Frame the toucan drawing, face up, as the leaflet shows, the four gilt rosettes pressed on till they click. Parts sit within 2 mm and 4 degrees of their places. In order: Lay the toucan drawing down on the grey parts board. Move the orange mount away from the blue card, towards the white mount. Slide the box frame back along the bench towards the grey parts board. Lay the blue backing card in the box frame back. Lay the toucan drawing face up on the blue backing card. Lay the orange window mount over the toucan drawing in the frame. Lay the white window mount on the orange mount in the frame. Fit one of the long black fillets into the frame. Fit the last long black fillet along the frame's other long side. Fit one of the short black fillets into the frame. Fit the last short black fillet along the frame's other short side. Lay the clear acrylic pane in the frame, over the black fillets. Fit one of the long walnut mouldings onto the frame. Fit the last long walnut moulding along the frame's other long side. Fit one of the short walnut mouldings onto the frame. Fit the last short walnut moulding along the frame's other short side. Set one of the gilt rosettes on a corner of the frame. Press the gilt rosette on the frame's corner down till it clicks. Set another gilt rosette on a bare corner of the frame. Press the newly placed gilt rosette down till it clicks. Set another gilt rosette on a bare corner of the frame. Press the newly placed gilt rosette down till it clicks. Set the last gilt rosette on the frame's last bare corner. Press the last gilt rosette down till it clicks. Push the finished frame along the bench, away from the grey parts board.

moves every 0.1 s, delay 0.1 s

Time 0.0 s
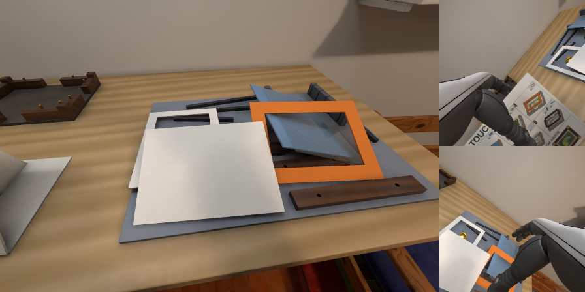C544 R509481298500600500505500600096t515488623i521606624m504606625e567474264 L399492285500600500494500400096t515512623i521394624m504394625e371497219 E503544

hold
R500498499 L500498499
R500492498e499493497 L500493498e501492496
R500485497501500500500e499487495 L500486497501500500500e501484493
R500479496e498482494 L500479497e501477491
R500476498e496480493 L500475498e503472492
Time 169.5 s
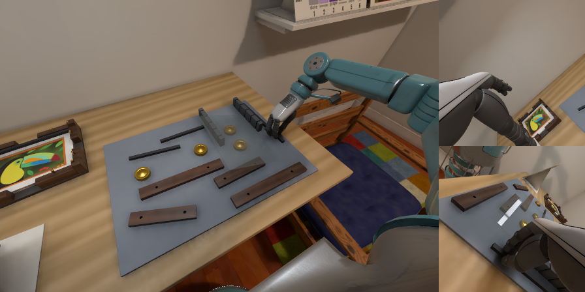C549 R547604359500600500411500453005t515536625i524556626m507557625e602544314 L423489271485595527544531416096t515512623i521394624m504394625e408473175 E472549

R511500480
R511500480
R510499480
R509499482
R508500485
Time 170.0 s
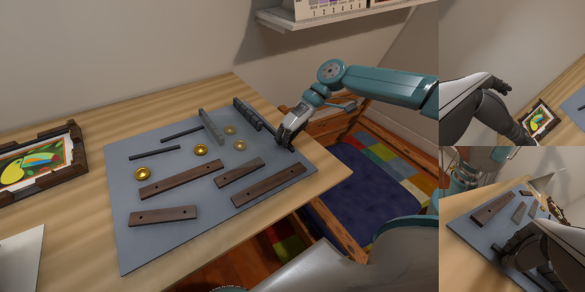C549 R552604350500600500411500453005t515536625i524556626m507557625e609541308 L423489271485595527544531416096t515512623i521394624m504394625e408473175 E472549

R506500490
R503500494
R501500497
hold
hold
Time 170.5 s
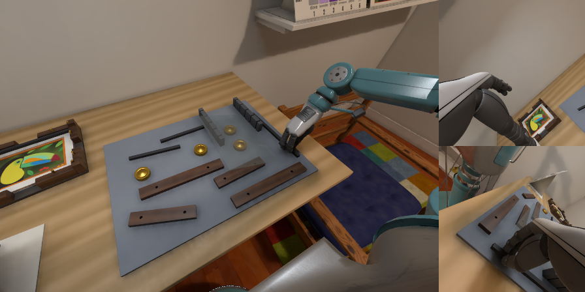C549 R554604346500600500412500453005t515536625i524556626m507557625e612539304 L423489271485595527544531416096t515512623i521394624m504394625e408473175 E472549

hold
Rt501508498i499496499m499497499
Rt501500500i500499500m500499500
Rt500499500i500501500m500501500
Rt500499500i500502500m500502500
Rt500499500i500503500m500503500
Rt500498500i500503500m500503500
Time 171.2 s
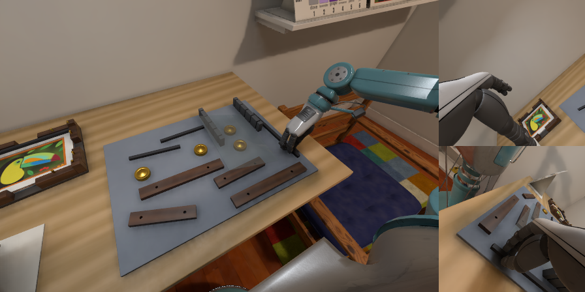C549 R554604346500600500412500453009t515534625i524557626m507558626e612539304 L423489271485595527544531416096t515512623i521394624m504394625e408473175 E472549

Rt500493499i500508499m500507499
Rt500495499i500506499m500505499
hold
hold
R500498500
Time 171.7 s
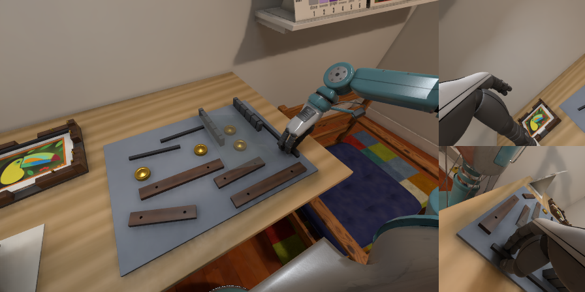C549 R554604346500600500412500453021t515529624i524565625m507565625e612539304 L423489271485595527544531416096t515512623i521394624m504394625e408473175 E472549

R500495501
R498491504
R495488509
R490488517500499500500
R485492525e482506520
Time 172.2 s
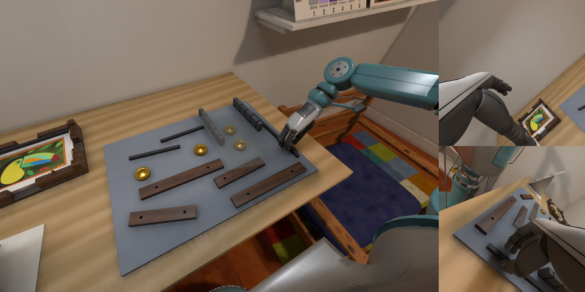C549 R553600349500600500412500453021t515529624i524565625m507565625e610539307 L423489271485595527544531416096t515512623i521394624m504394625e408473175 E472549

R483496530500498500500
R483499530
R486501524
R491501516500499499500
R495500509
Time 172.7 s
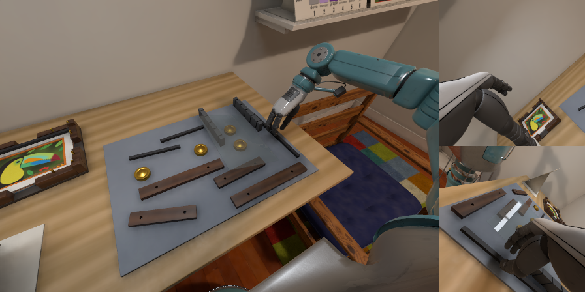C549 R545598362499600499413499451021t515529624i524565625m507565625e598543317 L423489271485595527544531416096t515512623i521394624m504394625e408473175 E472549

hold
hold
R500500500
hold
hold
R500506500
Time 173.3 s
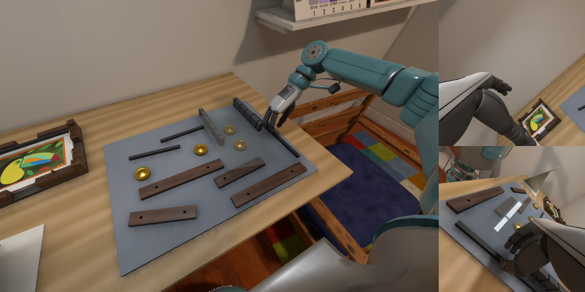C549 R544598364500600500413500450021t515529624i524565625m507565625e597543318 L423489271485595527544531416096t515512623i521394624m504394625e408473175 E472549

R500512500
R500514500501500500500
R500513500
R500508500
hold
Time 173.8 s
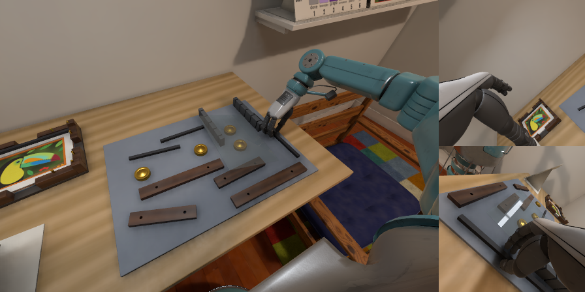C549 R544604364500600501413500451021t515529624i524565625m507565625e596545318 L423489271485595527544531416096t515512623i521394624m504394625e408473175 E472549

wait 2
Rt500504500i500495500m500496500
hold
Ri500495500m500496500
Rt500503500i499494500m500495500
Rt500503500i499495500
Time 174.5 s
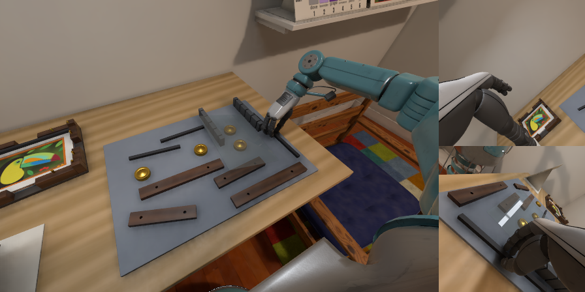C549 R544604364500600501413500450013t515533624i524561626m507561625e596545318 L423489271485595527544531416096t515512623i521394624m504394625e408473175 E472549

Rt500503500i500494499m500495500
Rt500503500i500494499m500495500
Rt500499500i500499499m500495500
Rt501503499i499499499m499499499
Rt501509497i499497498m499498498
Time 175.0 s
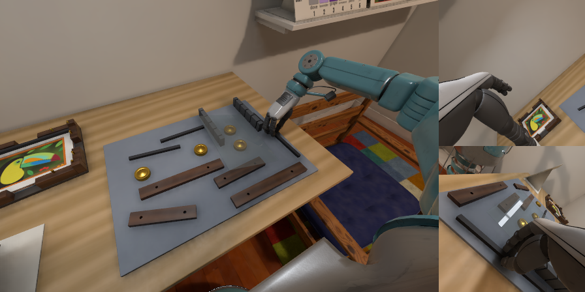C549 R544604364500600501413500451008t515533624i524556625m507555626e596545318 L423489271485595527544531416096t515512623i521394624m504394625e408473175 E472549

Rt502514495i499495498m499497497
Rt501514496i499494499m500495498
R500497500m500495498
R500491500t501511497i498494498
R500480500i498493497m499494497
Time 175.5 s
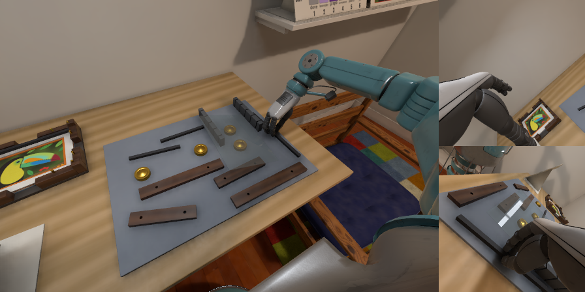C549 R544603364500600501413500451005t515536624i524556626m507557625e596545318 L423489271485595527544531416096t515512623i521394624m504394625e408473175 E472549

R500467500
R500456500
R500450500e502483500
R500451500
R500455500
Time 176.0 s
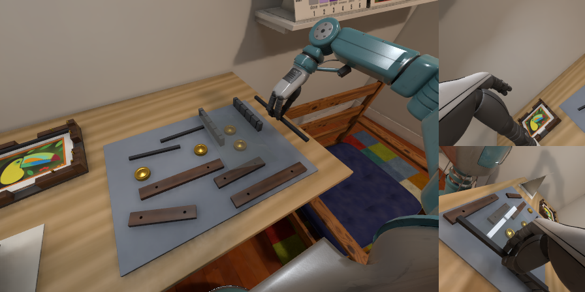C549 R544583364500600501413500451005t515536624i523556625m506556625e598540318 L423489271485595527544531416096t515512623i521394624m504394625e408473175 E472549

R500465500
R500477500
R500488500
R500495500
hold
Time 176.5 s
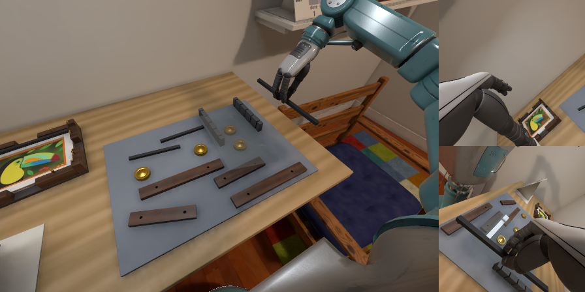C549 R544569364500600501413500451005t515536624i523556625m506556625e597535319 L423489271485595527544531416096t515512623i521394624m504394625e408473175 E472549

hold
hold
hold
R499501500
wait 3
B502502504
B507509513
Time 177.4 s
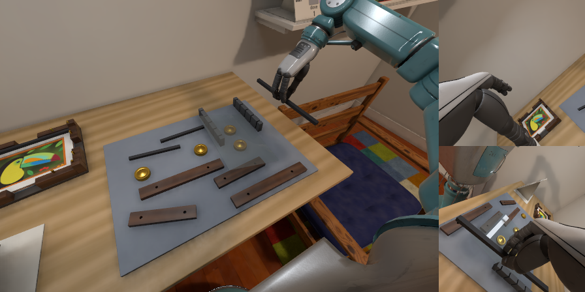C549 R544569364500600501413500450005t515536624i523556625m506556625e597535319 L423489271485595527544531416096t515512623i521394624m504394625e408473175 E472549

B513519527
B519528542
R497499500 B525536554
B529543563
B531548569
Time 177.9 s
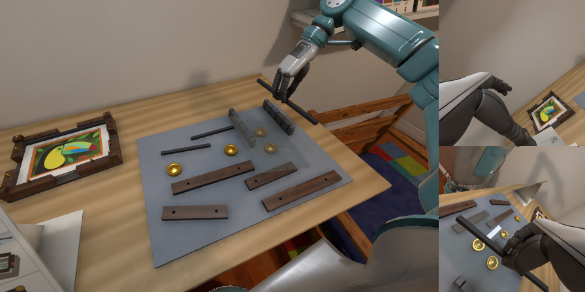C549 R544569364500600500413500450005t515536624i523556625m506556625e596535319 L423489271485595527544531416096t515512623i521394624m504394625e408473175 E472549

B532550573
B532549573
Rt500511496i499494498 B530547569
B528543563
B524536554
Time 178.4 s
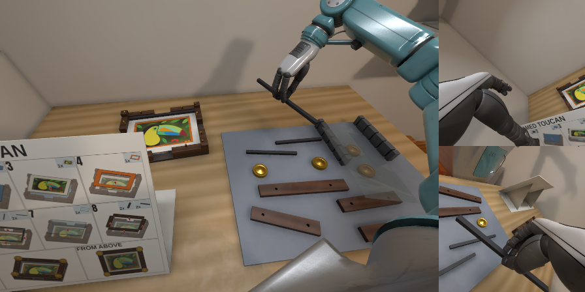C549 R544569364500600500413500450005t514536624i523556625m506556625e597535319 L423489271486595527544531416096t515512623i521394624m504394625e409473175 E472549

B519528543
B513519530
B507510515
hold
R502500500500501501500
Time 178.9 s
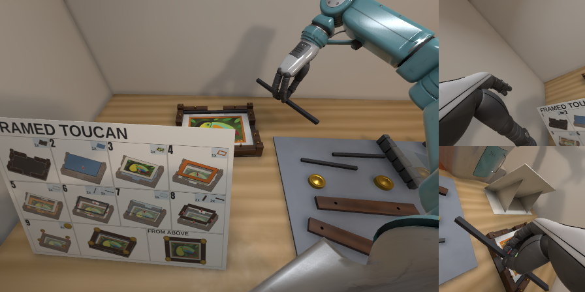C549 R544569364500600500413501450005t514536624i523555625m506556625e597535319 L423489271486595527544531416096t515512623i521394624m504394625e409473175 E472549

hold
hold
hold
hold
hold
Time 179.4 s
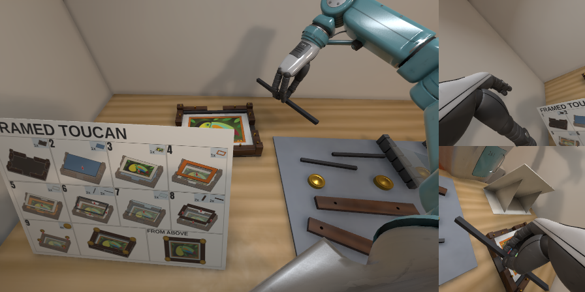C549 R544569364500600500413500451005t514536624i523555625m506556625e597535319 L423489271485595527544531416096t515512623i521394624m504394625e408473175 E472549

hold
R495502499500497500500
R490504497500494500500
R483507494499489499500
R476509492499485498500
R473511491499482498500
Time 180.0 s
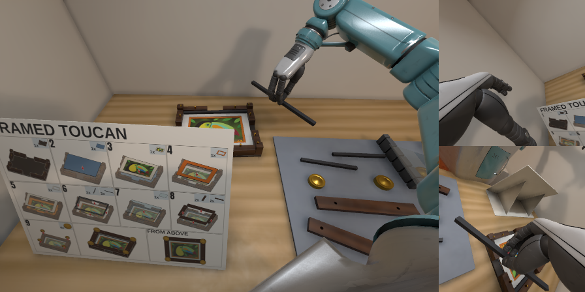C549 R538571362500600500419500441005t514536624i523555625m506556625e591537323 L423489271485595527544531416096t515512623i521394624m504394625e408473175 E472549

R472511491499482499500
R472511491499482499500
R472511491500482499500
R472511491500482499500
R473511491499483499500e472502510
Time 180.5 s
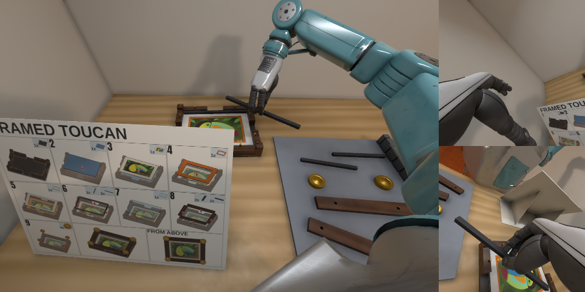C549 R525577358503600499440501420005t514536624i523555625m506556625e581539328 L423489271485595527544531416096t515512623i521394624m504394625e408473175 E472549

R473512491499483498500
R472511491500482498500
R472511490500482499500
R472511490499482499500e467499505
R472512491499482499500e465495504
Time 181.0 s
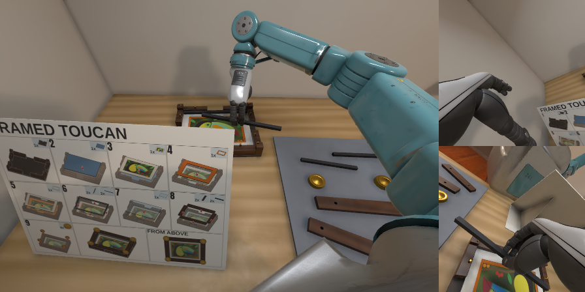C549 R511583353506600500469501405005t514536624i523555625m506556625e564541332 L423489271485595527544531416096t515512623i521394624m504394625e409473175 E472549

R473510491500483499500e466495503
R476509492500485499500e469495501
R480508493500487499500e472496500
R486505495500491499500e480497499
R492504497500494500500e488498500
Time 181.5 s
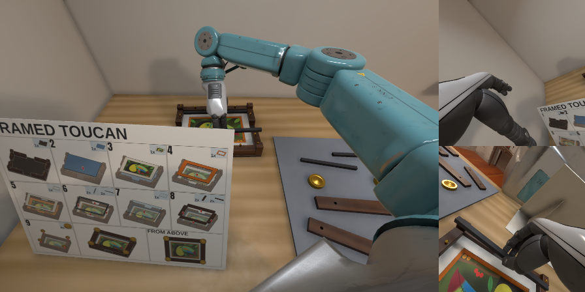C549 R498588348508600500498500400005t514536624i523555625m506556625e547539333 L423489271485595527544531416096t515512623i521394624m504394625e408473175 E472549

R496502499e494498501
hold
hold
hold
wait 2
R502500500
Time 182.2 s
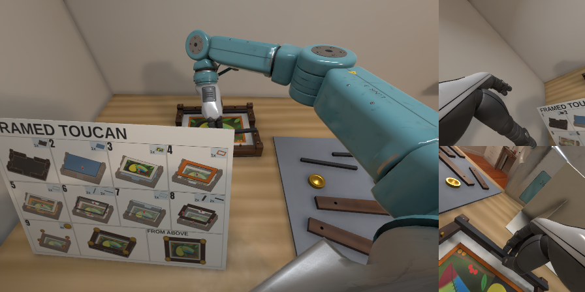C549 R495589348508600501503500400005t514536624i523555625m506556625e544538333 L423489271485595527544531416096t515512623i521394624m504394625e408473175 E472549

hold
hold
hold
R499508500499501498500
R499516500498502497500
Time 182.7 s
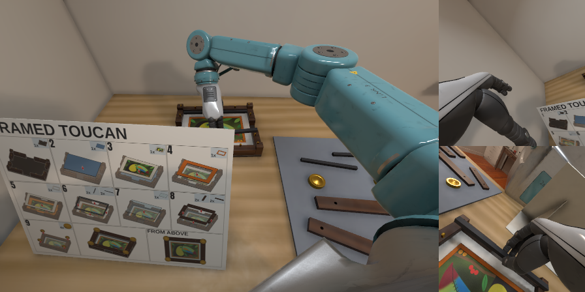C549 R496589348508600501503500400005t514536624i523555625m506556625e545538333 L423489271485595527544531416096t515512623i521394624m504394625e408473175 E472549

R498518500498503497500
R497515500498502498500t502511497m500494497
R496510499499501498500
R495506499
R497505500500501502500
